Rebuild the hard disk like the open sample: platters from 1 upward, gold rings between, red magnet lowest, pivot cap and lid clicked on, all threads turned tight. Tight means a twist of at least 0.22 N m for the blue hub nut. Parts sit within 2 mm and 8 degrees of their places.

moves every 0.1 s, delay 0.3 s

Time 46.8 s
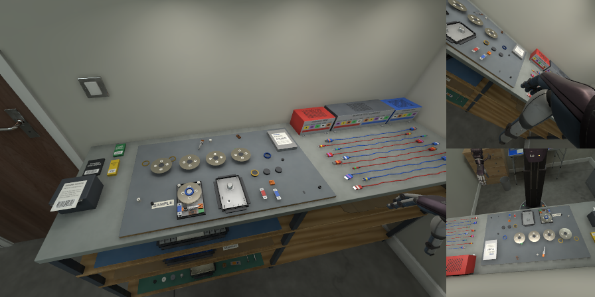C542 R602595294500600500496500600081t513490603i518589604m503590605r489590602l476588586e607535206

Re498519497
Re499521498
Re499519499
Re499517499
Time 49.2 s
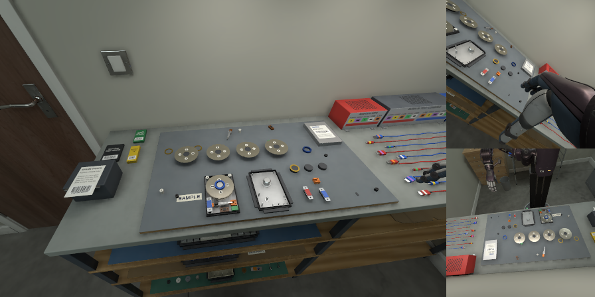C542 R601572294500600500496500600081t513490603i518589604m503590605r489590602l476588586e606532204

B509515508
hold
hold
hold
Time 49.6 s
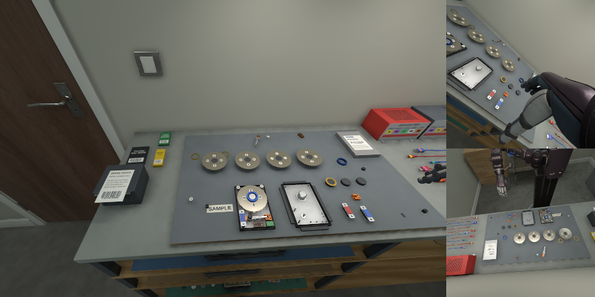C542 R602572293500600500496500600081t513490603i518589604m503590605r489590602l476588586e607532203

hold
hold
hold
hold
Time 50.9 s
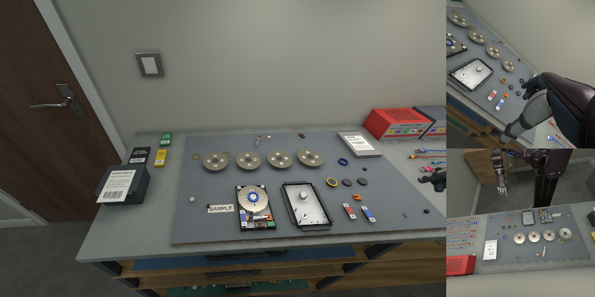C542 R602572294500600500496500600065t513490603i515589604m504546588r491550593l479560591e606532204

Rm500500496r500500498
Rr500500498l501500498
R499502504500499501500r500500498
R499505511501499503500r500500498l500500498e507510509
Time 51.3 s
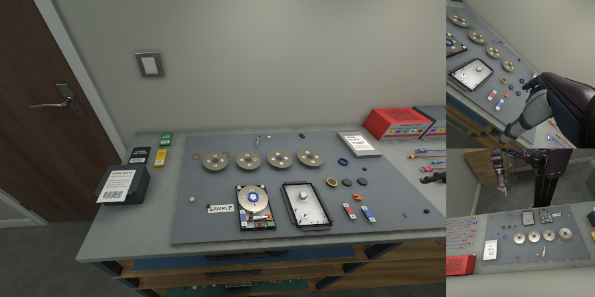C542 R602572294500600500496500600060t513489603i513588604m505536565r492534558l482533553e606532204

R498509518502498505500e510514516
R497514526502496506500e514521525
R494518534502495507500l500500499e516526532
R490521541502494507500e515526541
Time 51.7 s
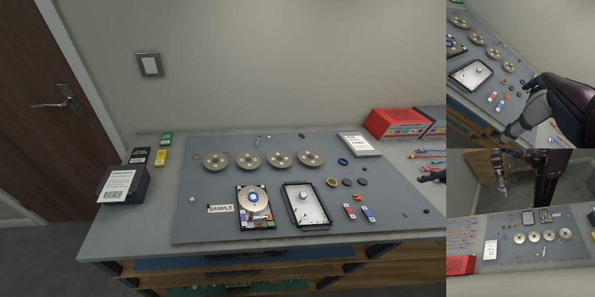C542 R602573296498600501495499600060t513489603i513588604m505537563r492534556l482533552e607533206

R484523547501492507500e513526548
R478524551501491506500e509525555
R472523555501490504500e503521560
R466521556500489502500e497517564
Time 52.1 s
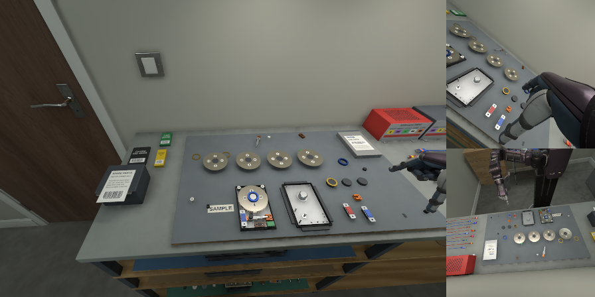C542 R598582312485599503486495599060t513489603i513588604m505537563r492534556l482533550e615546225

R461518555500488499500
R458515552500488496500
R458510547501489494500
R459505542502490493500
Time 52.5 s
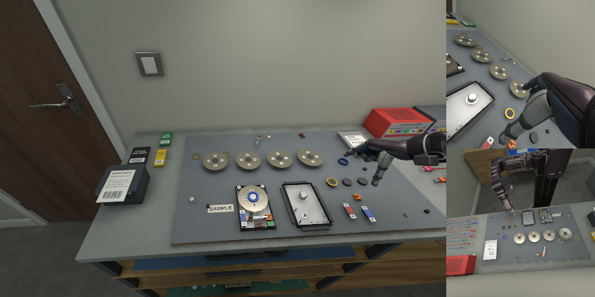C542 R586592335480598500471494595060t513489603i513588604m505537563r492534556l482533550e614554252

R462501537502490492500e477489546
R468498531502492492500
R475495524503494492500
R481497516503495494500
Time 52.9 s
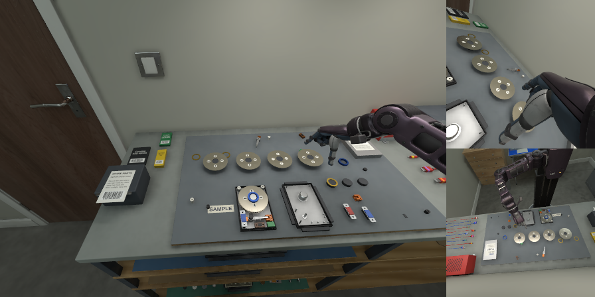C542 R569596355488599497455497589060t513489603i513588604m505537563r492534556l482533550e605556276

R488498510502497496500
R494498504
hold
R499499499
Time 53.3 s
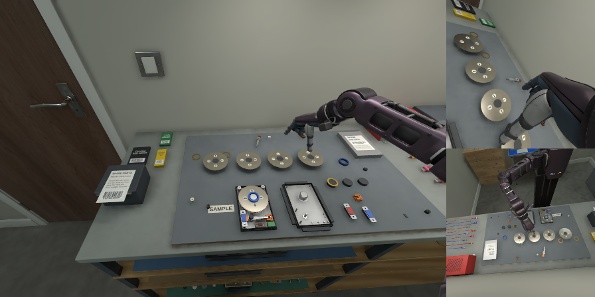C542 R560595365498600499447500585060t513489603i513588604m505537563r492534556l482533550e599554284

hold
hold
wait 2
R499499498
hold
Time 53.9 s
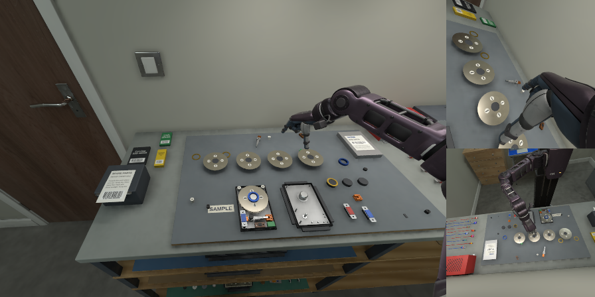C542 R559595366500600500446500584060t513489603i513588604m505537563r492534556l482533550e597554286

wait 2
R499508499500496499500t500508501i500492499
R500519500500492499500t500512497i500488494
R501530501500489500500t500512495i500488492
R501535501500487500500t500512488i500489487
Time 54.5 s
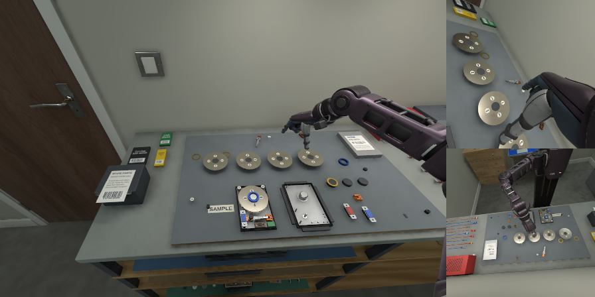C542 R559595366500600500446500584060t513490603i513588604m505537563r492534556l482533550e597554286

R501534501501487500500t500511488i500491491
R501528501501489500500t500506497i500498499
R500516500500493499500t500509499i501492498m500500498r500500498l500500498
Rt500501499i500498499m500499500r500501500l501500500
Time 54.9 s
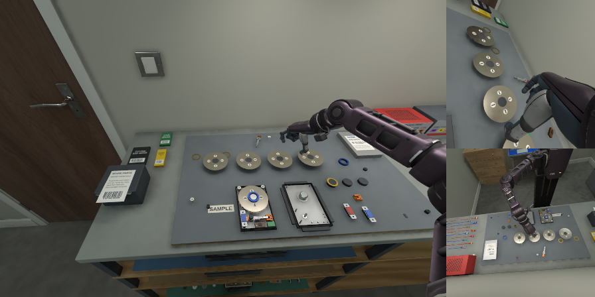C542 R559608366500600500432500573035t513506597i513570594m505537563r492534556l482533550e595561288

R499499499500500500500t500507497i501489495m500500499r500500499l500500499
Rt500496497i500502499m500500501r500500501l500500501
R499500499t500499499i500499499
R498504497t500498499i499505501
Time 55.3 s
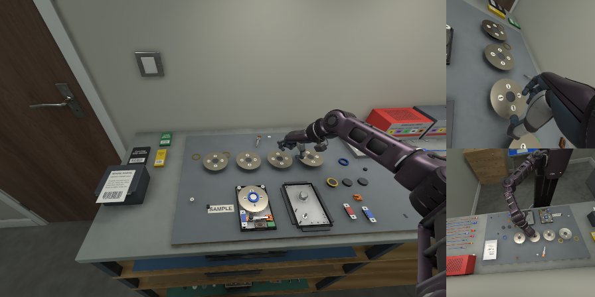C542 R560614367501600500426501567025t513513593i513564592m505536562r492534555l482533549e594564289

R497509495
R497512495
R497513495
R498509496
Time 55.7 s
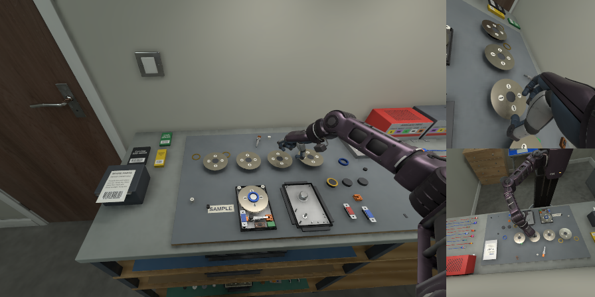C542 R559616366500600500426500567025t513512591i513564591m505537562r492534555l482533550e594565288

hold
hold
hold
R499500499
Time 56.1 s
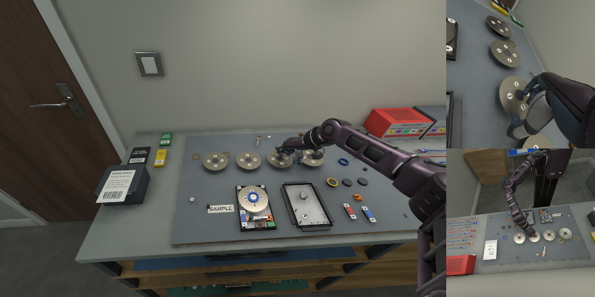C542 R559620365500600500426500567026t513513591i513566591m505537562r492534555l482533550e594566288

R499502499
R499504499
R499504499
R499504499
R499503499
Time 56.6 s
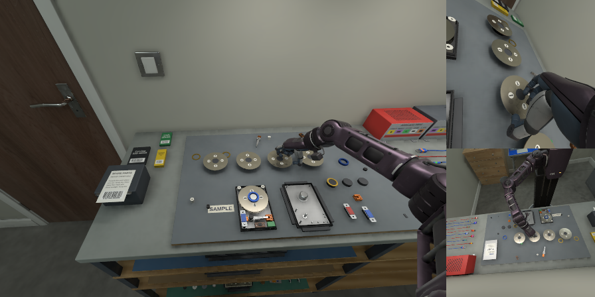C542 R559622365500600500426500567026t513513591i513566591m505537562r492534555l482533550e594567288

R499502499
R499503499
R499504499
R499499499
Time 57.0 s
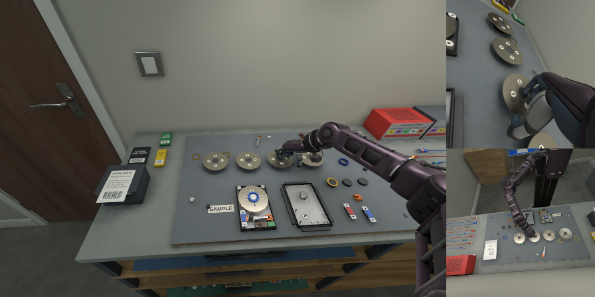C542 R559623365500600500426500567026t513513591i513566591m505537562r492534555l482533550e594568288

R499499499500500500500i500501501
hold
hold
hold
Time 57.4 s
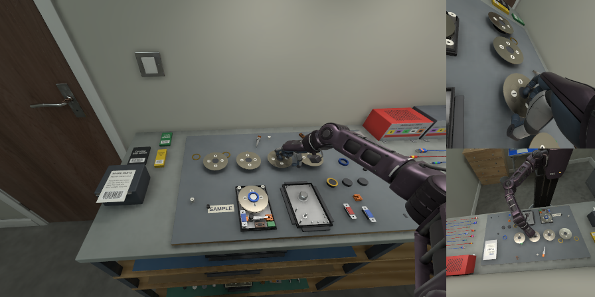C542 R559623365500600500426500567026t513513591i513566591m505537562r492534555l482533550e594568288

hold
Ri500499501
Rt501505500i501495501
hold
Ri501495500
Rt500502500i500495500
Ri500495500
Rt500501500i500495500
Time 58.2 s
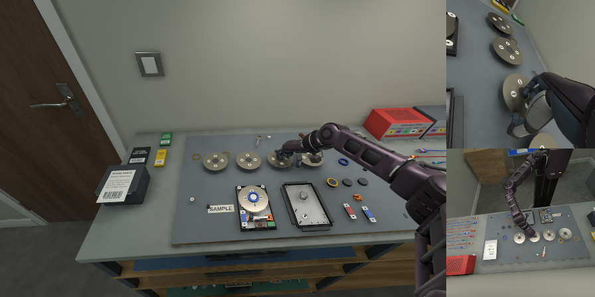C542 R559623365500600500426500567020t514516591i514562592m505537562r492534555l482533550e594568288

Rt500499500i500499500
Rt500502499i501497499m500500499r500500499l501500499
Rt500505498i501495498m500500497r500500497l501500498
Rt500506498i501494498
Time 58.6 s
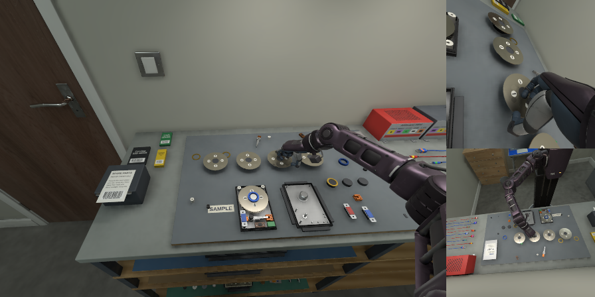C542 R559623365500600500426500567018t514517591i514558592m505537562r492534555l482533550e594568288

Rt500507498i501492498m500500497l501500498
R499499499m500500497r500500498l501500498
R500494497r500500498
R501485494500498500500m500500497r500500498l500500498
R504483482500493500500
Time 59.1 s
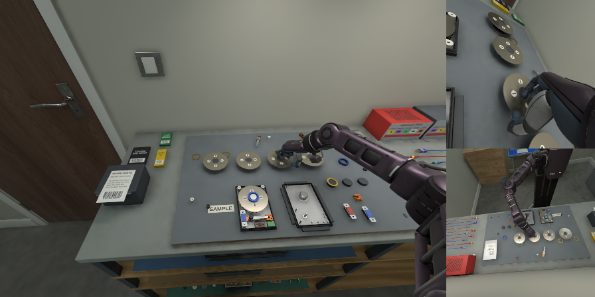C542 R559623365500600500426500567018t514518591i514559592m505537559r492534553l482533548e594568288

R508489466500486500500t501505499i501495498m500500497r500500498l500500498
R513495454500482500500t501504499i501496499r500500498
R511498460500484500500t500501501i500498502m500500507r500500505l500500505
R505499481t500501502i500498503l500500505
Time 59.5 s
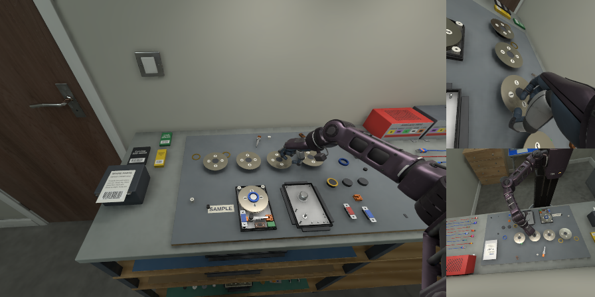C542 R560619359500600500421500562008t514524589i515551590m505537556r492533551l482533546e599566282

R500500496t500502502i500498503
Rt500504501i500496501
Rt500505500i500495500
Rt500505500
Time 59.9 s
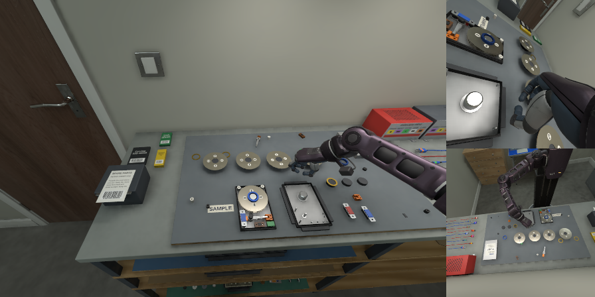C542 R564618347500600501412500547004t515526590i516548592m505536561r492533554l482533549e604565276

R499497499t500492500i499512499
R499493499t499484499i498522499
R499491499t499483500i498520499
Rt499489501
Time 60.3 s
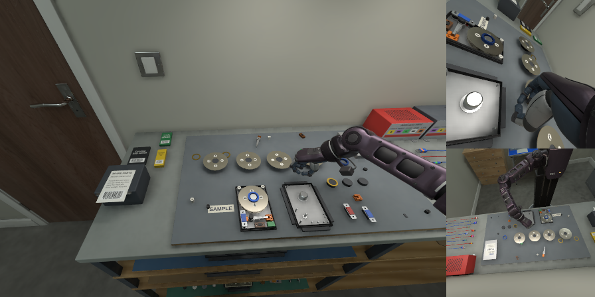C542 R564618347500600500412500547000t515531591i516544592m505537562r492533555l482533550e604565276

Rt499495500i499504500
hold
hold
hold
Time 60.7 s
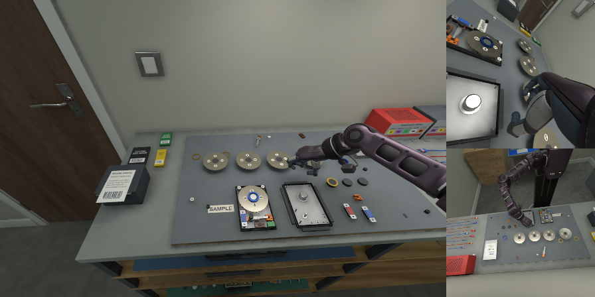C542 R564616347500600500412500547023t514515591i514564591m505537562r492533555l482533550e604564275

R496500508500504500500t500499500
R492500518500508500500
R488501527500511500500
R487502533500513500500
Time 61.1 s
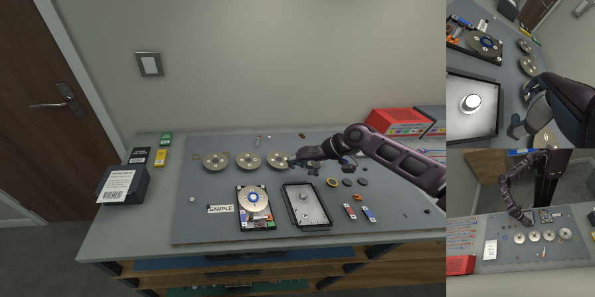C542 R563616349500600500413500549026t513513590i513566591m505537562r492533555l482533550e603565276

R488505530500512500500
R490508522501510499500
R494506511
hold
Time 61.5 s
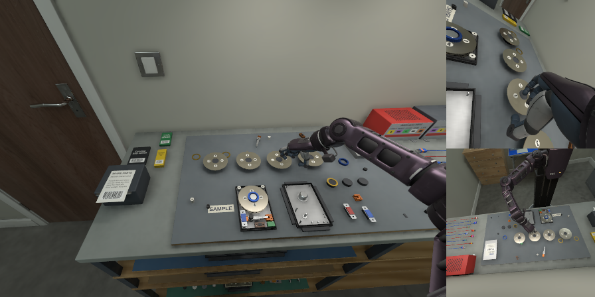C542 R559617360500600500422500562026t513512591i513566591m505537562r492533555l482533550e598566283

R500499499500500500500
hold
R499499499
R499500499
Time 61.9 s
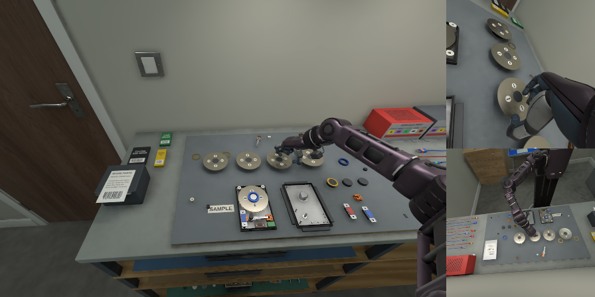C542 R558619364500600500426500567026t513512591i513566591m505537562r492533555l482533550e594567287

R499504499
R499508499
R499509499
R499508499
R499506499
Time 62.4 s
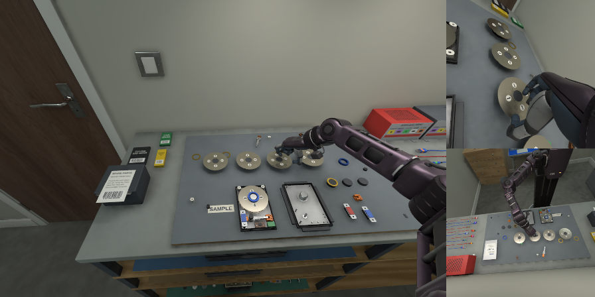C542 R558620364500600500426500567026t513512591i513566591m505537562r492533555l482533550e594568287

R499503499
R499501499
Ri500501500
hold
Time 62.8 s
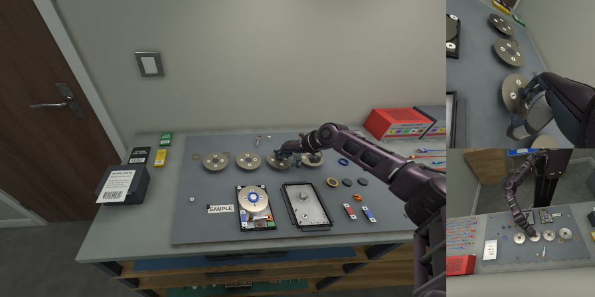C542 R558623364500600500426500567026t513512591i513566591m505537562r492533555l482533550e594570287

hold
Rt500505500i500496501
hold
Ri500495501
Ri501495500
Ri501495500
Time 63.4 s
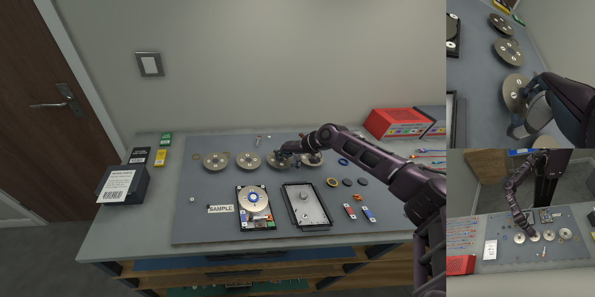C542 R558623364500600500426500567022t513515591i513564591m505537562r492533555l482533550e594570287

Rt500498500i500495500
Rt500496500i500495501
Rt500501500i500499500
Rt501506499i501497499m500500498r500501498l500500499
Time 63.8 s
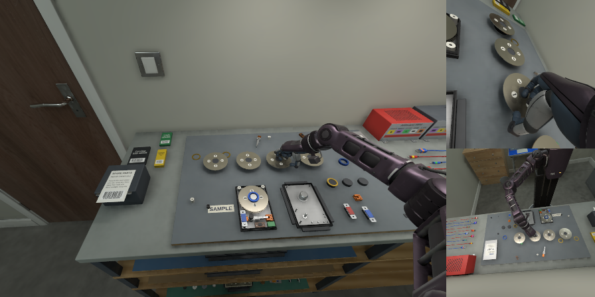C542 R558624364500600500426500567018t513517591i514559591m505537562r492533555l482533550e594570287

Rt501510498i501495498m500500497r500500497l500500498
Rt501508498i501494498l501500498
R499500500i501493498m500500497r500500498l501500498
R499495498m500500497r500500498l501501498
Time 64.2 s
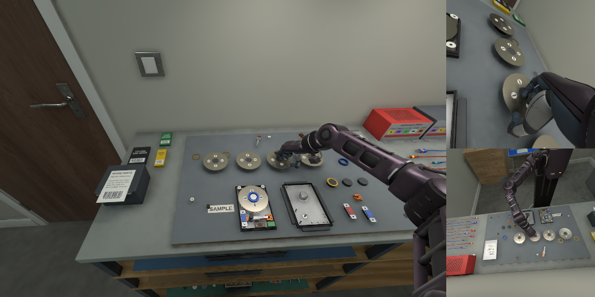C542 R558624364500600500426500567018t514517591i515558591m505537561r492534554l482533549e594570287

R500486496500498500500r500500498
R504483486501491500500t500506498m500500497r500500498l500500498
R510488470500480500500t499503498i500495498r500500498l500500498e515493485
R514494457500473500500m500500498r500501498e519493479
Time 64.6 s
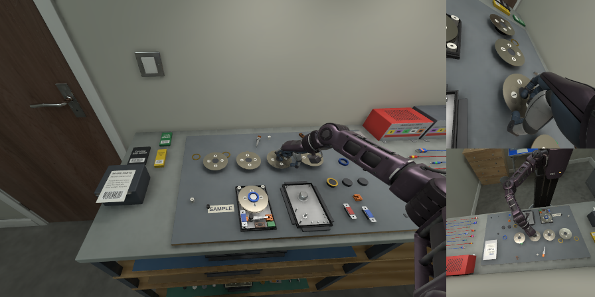C542 R558621363500600500425500566018t514517591i515559592m505537557r492534551l483533547e595569287

R515497452500469501500t499504498l500501499
R515499452500468500500i501493497l500501499
R515499453499469500500t499505498m500501499r499501499
R512503461499475500500t500506498i502492497m500501498l500501499
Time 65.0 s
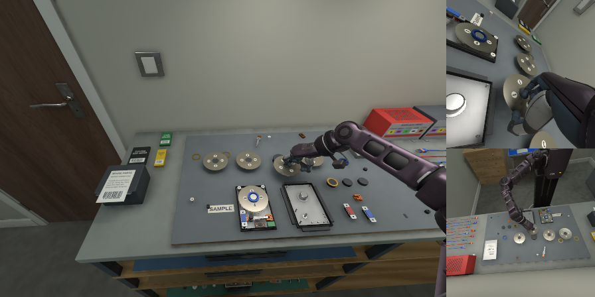C542 R563618348500600501407500536018t514518591i514559592m505537555r492534549l482534545e602566278

R508509473499482500500i502491497r500501499
R504510485499490500500r500501499
R501505494t500504498i501493497r500501499l500500499
R499501498500499500500t500502498i500496498m500500501
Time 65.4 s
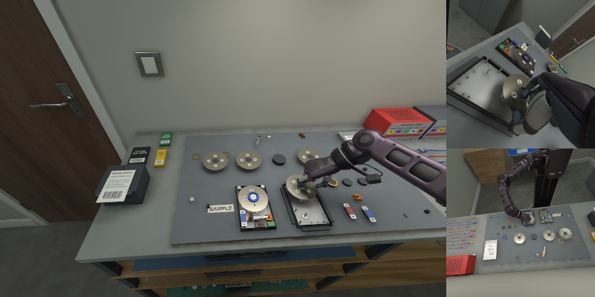C542 R568619333500600501400500502018t514518591i514559592m505538554r491535548l482535544e606566272

Rm500499502r500500501l500499501
Rr500499502
Rt499502499i500495498m500499502
hold
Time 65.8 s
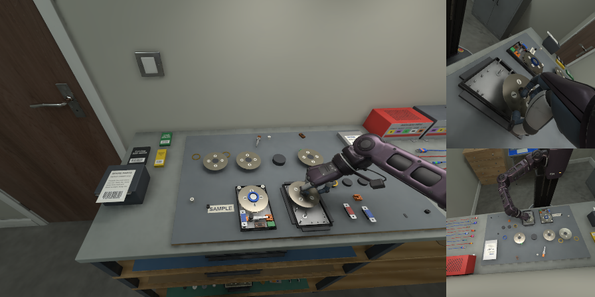C542 R569621330500600501400500496018t514518591i514559592m505538554r492536547l482535543e606566271

hold
R499499500
hold
R499500500
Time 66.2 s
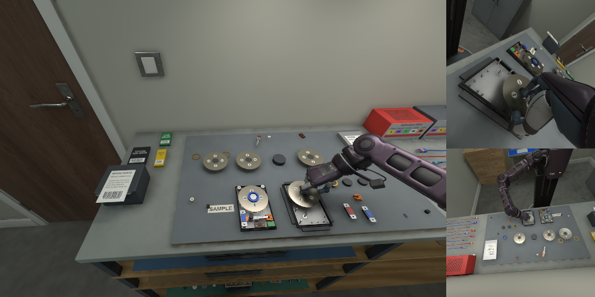C542 R569621330500600500400500496017t513518591i514559592m505537556r492535549l482534544e606566271

hold
R499500499499500500500
R500500500496499500500
R502500501494499501500e495498509
hold
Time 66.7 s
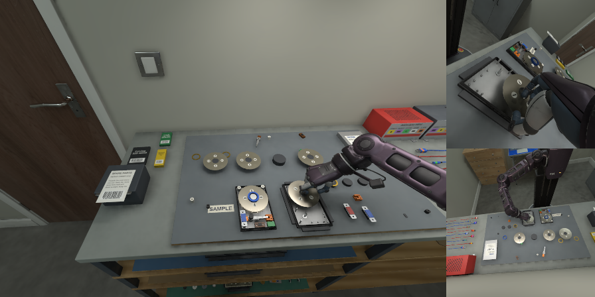C542 R569621330500600500400500496017t513518591i514559592m505537556r492535549l482534544e606566271

R500500500499500500500
hold
R499501499
R499502499
